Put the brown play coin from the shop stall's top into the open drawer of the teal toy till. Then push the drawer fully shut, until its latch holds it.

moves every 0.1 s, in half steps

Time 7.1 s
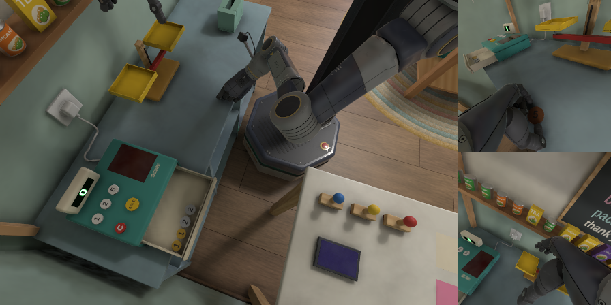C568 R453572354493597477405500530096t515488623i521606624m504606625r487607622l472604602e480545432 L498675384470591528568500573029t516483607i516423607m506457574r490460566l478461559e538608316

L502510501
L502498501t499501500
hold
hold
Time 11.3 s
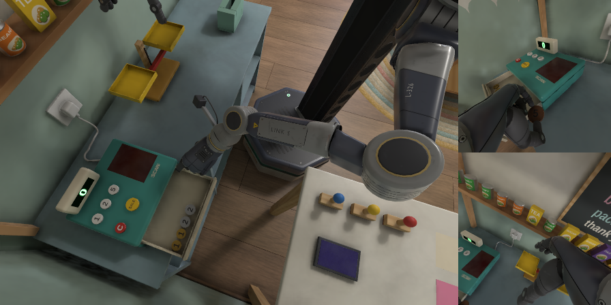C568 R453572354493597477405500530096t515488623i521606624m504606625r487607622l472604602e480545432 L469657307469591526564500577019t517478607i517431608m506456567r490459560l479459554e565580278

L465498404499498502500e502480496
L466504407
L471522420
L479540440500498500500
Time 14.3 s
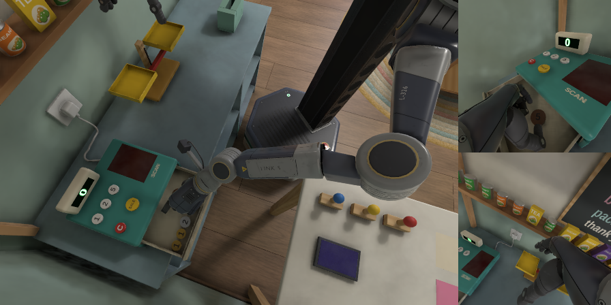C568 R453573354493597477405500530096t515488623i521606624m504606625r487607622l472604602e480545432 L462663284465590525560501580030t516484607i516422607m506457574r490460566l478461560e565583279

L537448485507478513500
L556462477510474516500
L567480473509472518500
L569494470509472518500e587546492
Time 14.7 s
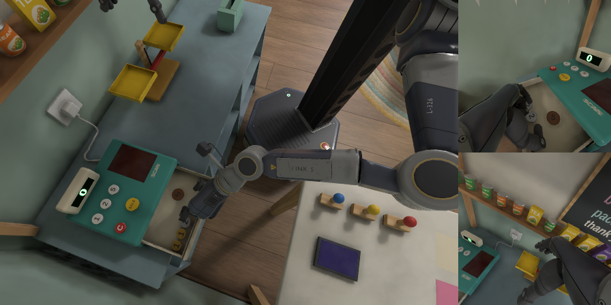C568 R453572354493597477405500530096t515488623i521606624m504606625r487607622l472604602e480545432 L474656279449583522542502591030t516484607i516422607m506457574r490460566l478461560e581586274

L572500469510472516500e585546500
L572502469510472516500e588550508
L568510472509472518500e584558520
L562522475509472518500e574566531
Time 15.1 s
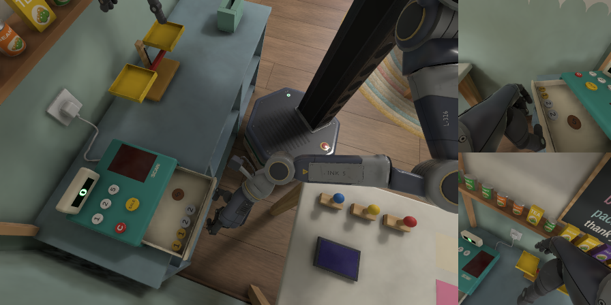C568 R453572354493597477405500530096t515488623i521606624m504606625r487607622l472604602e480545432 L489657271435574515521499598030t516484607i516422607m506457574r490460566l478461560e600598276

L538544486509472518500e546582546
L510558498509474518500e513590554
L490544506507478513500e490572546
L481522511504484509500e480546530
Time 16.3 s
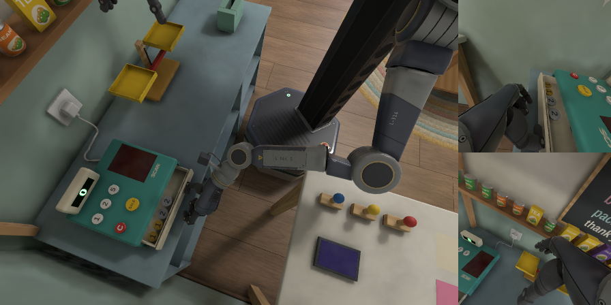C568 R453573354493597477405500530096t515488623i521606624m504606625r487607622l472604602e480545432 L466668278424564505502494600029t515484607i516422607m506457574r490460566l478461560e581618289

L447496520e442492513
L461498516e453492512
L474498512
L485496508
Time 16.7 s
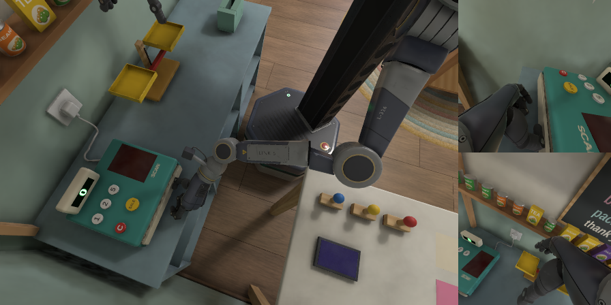C568 R453572354493597477405500530096t515488623i521606624m504606625r487607622l472604602e480545432 L457667282424564505502494600029t515483607i516422607m506457574r490460566l478461560e571616292

L494498504
hold
Lt503501500
hold
L499500502t504501500
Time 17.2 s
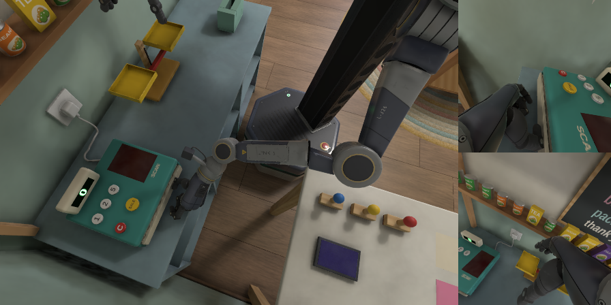C568 R453572354493597477405500530096t515488623i521606624m504606625r487607622l472604602e480545432 L456667282424564506502494600029t514483607i516422607m506457574r490460566l478461560e570616292

L512498499
L530492495t504506504i499496505
L558478491t501510512i499489516e556504481
L581462491t498516517i499481517e578500474
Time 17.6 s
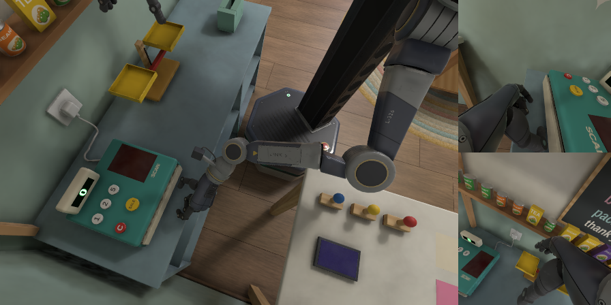C568 R453573354493597477405500530096t515488623i521606624m504606625r487607622l472604602e480545432 L463665281424564505502494600037t518488612i515417615m506457574r490460566l478461560e577617290

L581448498t498517513i501487511e579496477
L569442506i501492502e567492482
L547452508t499504501e544490488
L528470507t499501500
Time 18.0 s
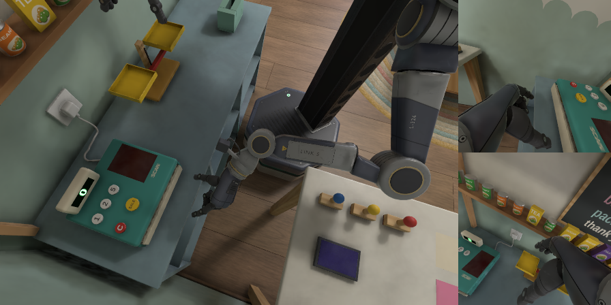C568 R454572354493597477405500530096t515488623i521606624m504606625r487607622l472604602e480545432 L478653281423564505501494600061t516504625i515401625m506457574r490460566l478461560e592616286

L512486504
hold
L502498501
hold
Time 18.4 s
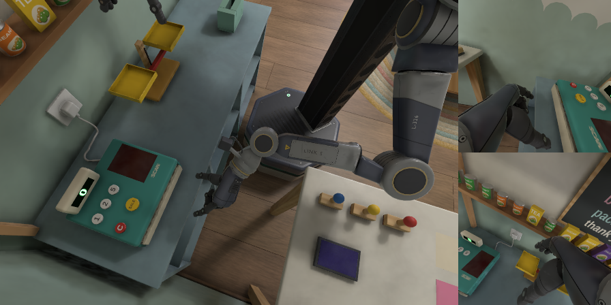C568 R453572354493597477405500530096t515488623i521606624m504606625r487607622l472604602e480545432 L479652281424564505502494600062t515505625i515401625m506457574r490460566l478461560e594615286

hold
L502498501
hold
hold
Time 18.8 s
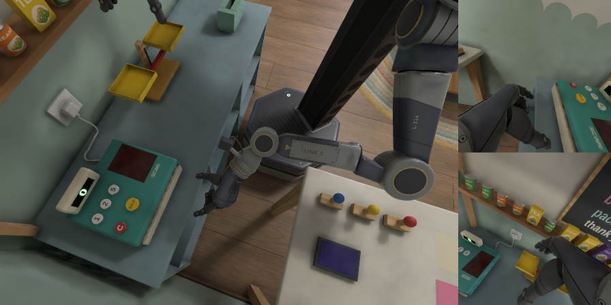C568 R453572354493597477405500530096t515488623i521606624m504606625r487607622l472604602e480545432 L479652281424564505502494600062t515505625i515401625m506457574r490460566l478461560e594615286

done
